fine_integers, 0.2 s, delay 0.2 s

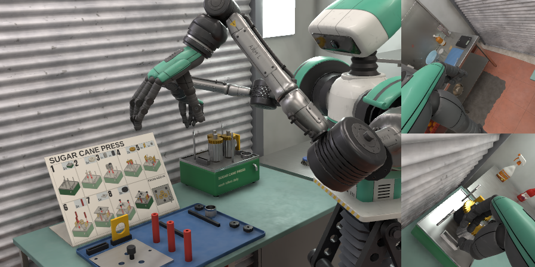R 320 -717 280, -2 -4 -100, -70 -71 4, 15, tips 15 32 124, 24 62 125, 7 62 125, -10 40 66, -21 39 60. L 504 208 526, 0 0 -100, -100 0 0, 96, tips 15 12 123, 21 -106 124, 4 -106 125, -13 -107 122, -28 -104 102. Base. Camera 607 1093 739, -17 -95 -26, -98 19 -4
32031,-71689,27963,28661,-11663,-47,1473,1509,3194,12441,2416,6171,12520,656,6163,12547,-968,3993,6604,-2111,3939,5977,50447,20775,52600,22213,-22185,3,9600,1509,1201,12308,2107,-10566,12423,400,-10619,12530,-1251,-10691,12154,-2811,-10439,10221,0,0,0

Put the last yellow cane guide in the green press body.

37448,-64878,25624,29952,-8176,33,1718,1503,3023,12442,2416,6257,12521,656,6248,12547,-970,3995,6601,-2088,3955,5979,50446,20745,52609,22214,-22185,2,9600,1509,1201,12308,2107,-10566,12423,400,-10619,12530,-1251,-10691,12154,-2811,-10439,10221,0,0,-2
